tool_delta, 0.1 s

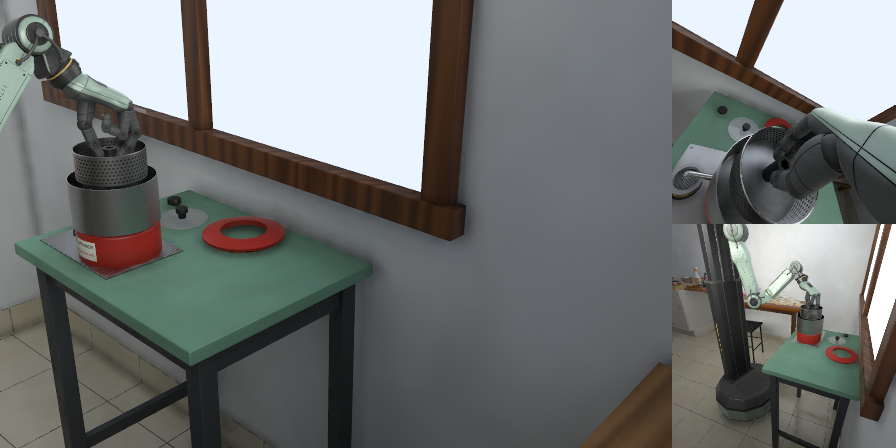R -442 441 1407, 0 100 0, 89 0 46, 16, tips 20 36 149, 31 70 150, 8 72 150, -13 51 67. Base. Camera 665, 1 39 92, 100 -1 0

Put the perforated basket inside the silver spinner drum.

R500500502499500497485t502520494i498490497m500491496r500500500 B500500500
